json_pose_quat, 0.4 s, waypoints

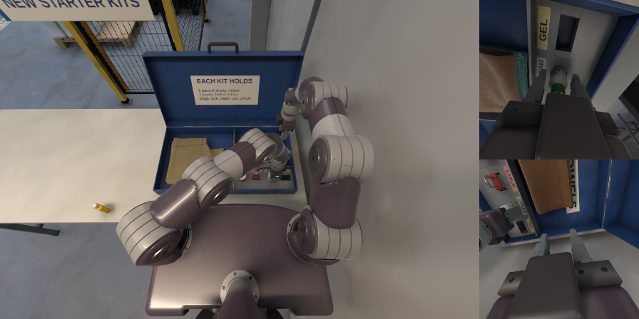R 544 -209 1006, -1 0 -100, 100 0 -1, 42. L 385 -167 865, 0 0 -100, -100 1 0, 50. Base. Head 0 62. Camera 8 -2 1753, 47 0 -88, 0 -100 0
{"right": {"position": [0.544, -0.209, 1.006], "rotation": [0.002, -0.707, -0.708, 0.004], "gripper": 0.042}, "left": {"position": [0.385, -0.167, 0.865], "rotation": [0.001, -0.705, 0.709, -0.002], "gripper": 0.050}, "base": [0.000, 0.000, 0.000], "head": [-0.001, 1.084]}

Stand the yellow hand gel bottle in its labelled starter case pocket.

{"left": {"position": [0.385, -0.167, 0.867], "rotation": [0.001, -0.705, 0.709, -0.003]}}
